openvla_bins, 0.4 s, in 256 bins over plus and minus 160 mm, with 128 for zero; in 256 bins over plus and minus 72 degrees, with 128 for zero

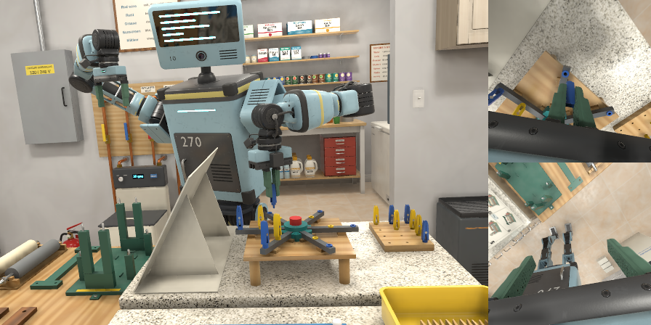R -448 -204 1360, 6 98 18, -87 -4 50, 110. L 79 81 1090, 8 98 17, 90 -15 41, 11. Base. Camera 1336, -6 -98 -18

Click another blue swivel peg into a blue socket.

128 128 128 128 128 128 255 122 131 129 129 130 128 1 128 128 128
